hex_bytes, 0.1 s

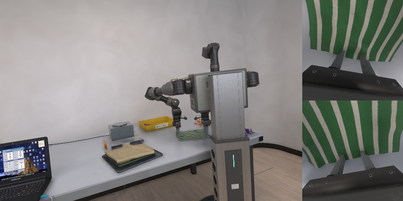R 451 532 1571, 0 100 0, 0 0 100, 48. L 195 520 1574, 0 100 0, -1 0 -100, 48. Base. Camera 545, -1 12 99, 99 11 0

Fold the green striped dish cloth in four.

8008008008008008009077FD801808800800800916800800800
